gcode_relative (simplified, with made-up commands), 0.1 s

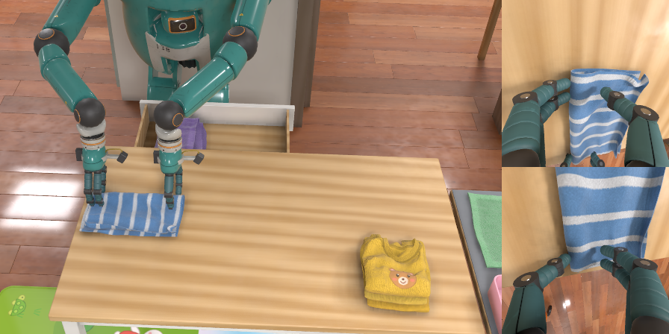R 695 -145 806, 22 0 -98, 98 0 22, 44, tips 0 -31 146, 12 30 147, -12 30 147. L 696 47 810, 21 0 -98, 98 -1 21, 44, tips 0 31 145, 12 -30 146, -12 -30 146. Base. Camera 1845 270 1993, -73 -1 -68, -4 100 2

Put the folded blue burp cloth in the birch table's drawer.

T1 G91 G1 X-0.1 Y0.1 Z-1.3 A0.0 B0.0 C0.0 S43.6
T2 G91 G1 X-0.3 Y0.4 Z-1.0 A0.0 B0.0 C0.0 S43.6
